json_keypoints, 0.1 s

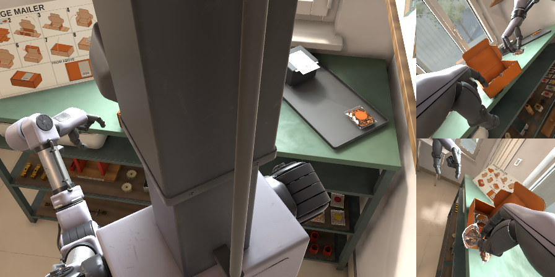R 552 -220 914, 13 14 -98, 91 38 17, 3, tips 15 34 124, 21 52 126, 5 53 125, -11 47 122, -28 49 109. L 625 56 923, 10 -36 -93, -43 82 -37, 45, tips 15 -5 125, 24 -87 126, 5 -43 74, -11 -40 66, -27 -37 60. Base. Camera -282 128 1866, 58 -30 -76, -47 -88 -2
{"right": {"points": [536.5, -236.3, 1031.6, 541.8, -224.4, 911.7, 562.7, -215.7, 915.7], "thumb": [15.3, 34.5, 124.2], "index": [20.8, 52.1, 125.6], "middle": [5.0, 52.8, 125.4], "ring": [-10.7, 47.0, 121.8], "little": [-28.4, 48.7, 109.2]}, "left": {"points": [612.6, 99.2, 1034.6, 610.6, 82.8, 911.4, 638.8, 29.3, 935.1], "thumb": [15.3, -5.3, 124.7], "index": [24.2, -87.3, 125.8], "middle": [5.0, -43.2, 73.8], "ring": [-11.3, -40.3, 66.2], "little": [-27.0, -37.4, 59.6]}, "base": [0.0, 0.0, 0.000]}

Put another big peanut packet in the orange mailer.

{"right": {"points": [571.8, -206.3, 1031.3, 578.8, -196.9, 911.4, 596.9, -186.1, 915.2], "thumb": [15.3, 35.8, 123.7], "index": [21.1, 52.2, 124.5], "middle": [5.0, 53.2, 124.9], "ring": [-10.9, 46.8, 121.2], "little": [-29.0, 49.4, 109.2]}, "left": {"points": [612.6, 99.0, 1034.7, 610.7, 82.7, 911.4, 639.0, 28.9, 935.4], "thumb": [15.3, -5.0, 124.7], "index": [24.5, -86.8, 125.9], "middle": [5.0, -43.2, 73.0], "ring": [-11.4, -39.6, 66.0], "little": [-27.1, -37.3, 59.2]}}
